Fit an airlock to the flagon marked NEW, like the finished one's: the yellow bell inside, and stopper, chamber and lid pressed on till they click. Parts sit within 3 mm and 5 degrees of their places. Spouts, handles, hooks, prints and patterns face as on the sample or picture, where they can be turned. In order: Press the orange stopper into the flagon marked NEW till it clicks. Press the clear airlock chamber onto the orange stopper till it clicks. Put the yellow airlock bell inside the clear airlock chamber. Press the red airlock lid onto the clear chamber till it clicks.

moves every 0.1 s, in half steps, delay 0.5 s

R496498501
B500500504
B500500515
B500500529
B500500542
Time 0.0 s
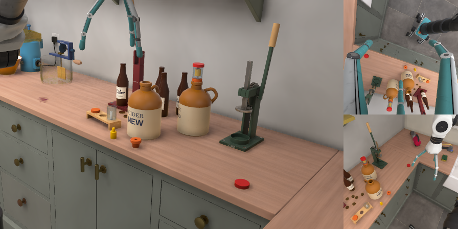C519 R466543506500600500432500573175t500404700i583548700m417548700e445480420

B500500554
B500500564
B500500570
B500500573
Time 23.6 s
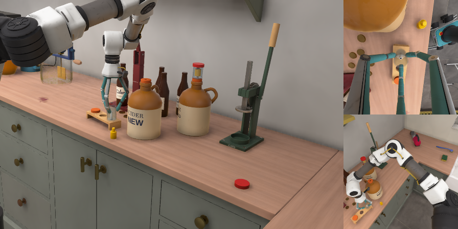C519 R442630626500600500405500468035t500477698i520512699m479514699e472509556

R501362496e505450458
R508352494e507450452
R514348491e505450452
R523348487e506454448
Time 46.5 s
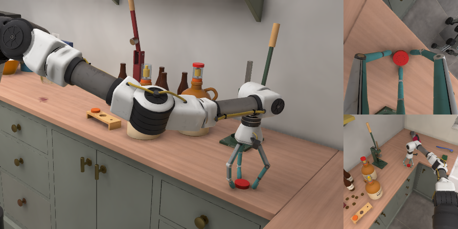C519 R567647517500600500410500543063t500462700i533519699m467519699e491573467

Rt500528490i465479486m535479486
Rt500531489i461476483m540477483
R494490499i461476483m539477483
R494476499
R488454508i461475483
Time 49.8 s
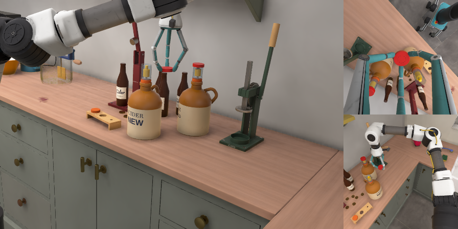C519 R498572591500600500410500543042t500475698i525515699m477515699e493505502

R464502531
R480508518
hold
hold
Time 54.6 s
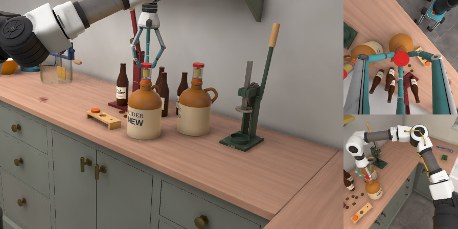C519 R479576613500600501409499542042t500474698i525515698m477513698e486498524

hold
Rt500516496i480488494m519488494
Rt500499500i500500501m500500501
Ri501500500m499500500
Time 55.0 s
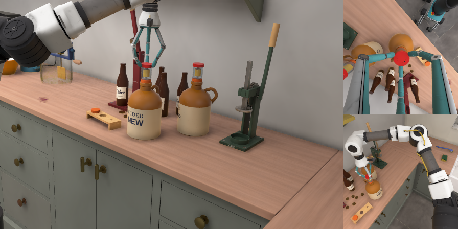C519 R479576613500600500409500542042t500474698i525515698m477514698e485498524

R497494497t500499500i501500500m499500500
Rt500499500i501500499m499500499
Rt500498499i501501499m499501499
Rt500490501i507504500m492505500
Rt500486502i510506501m489506501
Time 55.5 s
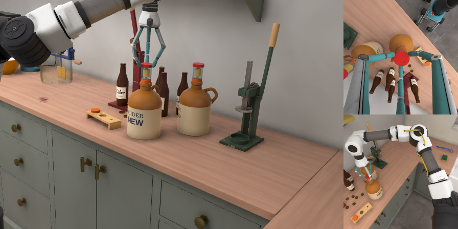C519 R479575613500600500410500543044t500474698i526516699m476514699e486498523

Ri508504501m490505501
Rt500494500
hold
hold
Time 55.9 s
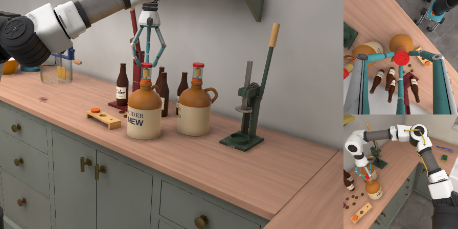C519 R479575613500600500410500543050t500471698i529517698m474516698e485497523

R496492499
R496482499
R497464497
R495440497
R491418494e490482498
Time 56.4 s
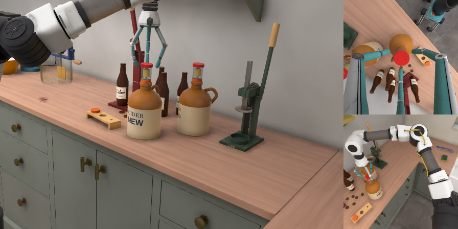C519 R479575613500600500410500543074t500457699i537522700m463522699e485497523

R484402488e487476493
R479402483e488474489
R474414478e489474487
R474432478e491480488
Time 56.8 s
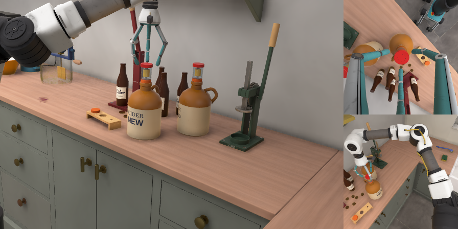C519 R479571613500600500410500543074t500457699i537522700m463522699e485496523

R477450483e494488490
R484468488
hold
hold
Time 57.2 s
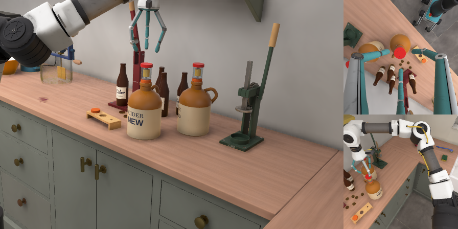C519 R477558611500600501410500543074t500456699i537522700m463522699e483493522

hold
hold
hold
hold
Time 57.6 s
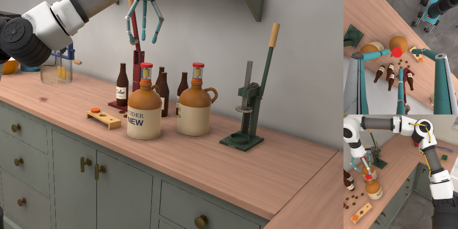C519 R474550609500600500409500543074t500457699i537522700m463522699e481489520

hold
hold
hold
hold
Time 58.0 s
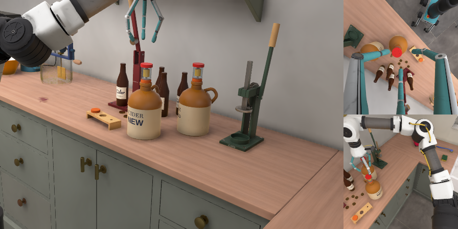C519 R474550609500600500410500543074t500457699i537522700m463522699e481489520

hold
hold
hold
hold
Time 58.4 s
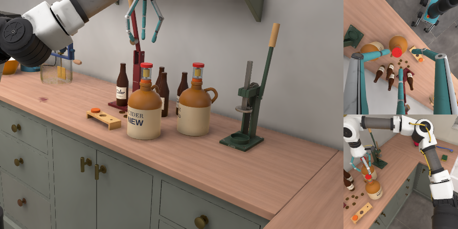C519 R474550609500600500410500543074t500457699i537522700m463522699e481489520

done
